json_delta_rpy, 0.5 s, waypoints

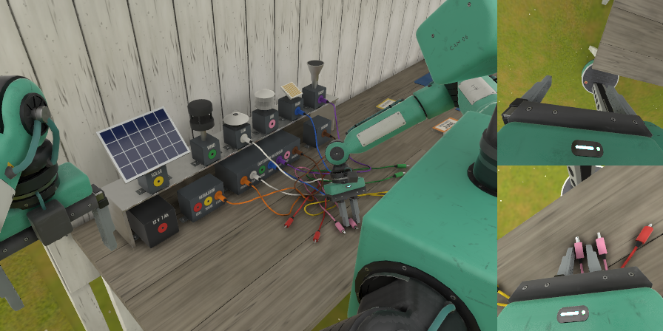R 403 -346 15, -46 23 -86, 46 89 -1, 24. L 413 389 453, 0 0 -100, 0 -100 0, 110. Base. Camera 18 453 814, 58 -58 -57, -73 -68 -5

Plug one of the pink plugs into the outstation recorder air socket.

{"right": {"position": {"x": -0.1, "y": -0.3, "z": -1.6}, "rotation": {"roll": -0.4, "pitch": -0.3, "yaw": 0.0}, "grip": 0.00}, "left": {"position": {"x": -0.1, "y": 0.6, "z": -0.1}}, "base": {"forward": 0.2, "left": 0.0, "turn_left": 0.0}}
